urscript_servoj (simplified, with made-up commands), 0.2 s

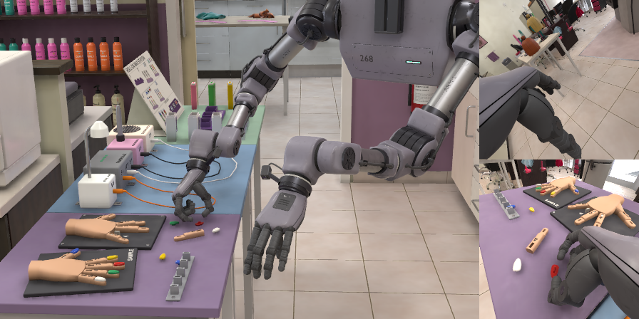R joints -38 49 110 37 -26 55, 338 -419 11, 12 50 -86, 91 -41 -11, 17, tips 15 24 109, 23 69 110, 5 43 74, -11 40 66, -27 37 59. L joints 33 -17 73 159 63 -168, 675 17 139, 14 -4 -99, -99 -11 -14, 96, tips 15 12 123, 26 -105 124, 5 -106 125, -16 -106 122, -40 -102 103. Torso joints 498. Base. Camera 1729 704 739, -78 -55 -30, -57 82 -2
right: servoj([-0.6560, 0.8541, 1.9162, 0.6418, -0.4461, 0.9621])
right: rq_move(210)
right: set_thumb([0.015, 0.024, 0.109])
right: set_index([0.023, 0.069, 0.110])
right: set_middle([0.005, 0.043, 0.074])
right: set_ring([-0.011, 0.040, 0.066])
right: set_little([-0.027, 0.037, 0.059])
left: servoj([0.5756, -0.2907, 1.2826, 2.7815, 1.0922, -2.9250])
left: rq_move(0)
left: set_thumb([0.015, 0.012, 0.123])
left: set_index([0.026, -0.105, 0.124])
left: set_middle([0.005, -0.106, 0.125])
left: set_ring([-0.016, -0.106, 0.122])
left: set_little([-0.040, -0.102, 0.103])
set_torso([0.498])
set_base([0.000, 0.000, 0.0000])

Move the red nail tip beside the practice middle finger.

right: servoj([-0.6266, 0.8054, 1.8938, 0.6403, -0.4663, 0.9238])
right: set_thumb([0.016, 0.024, 0.109])
right: set_middle([0.005, 0.044, 0.073])
right: set_ring([-0.011, 0.040, 0.065])
left: servoj([0.5767, -0.2918, 1.2807, 2.7805, 1.0915, -2.9238])
set_base([0.000, 0.000, 0.0002])
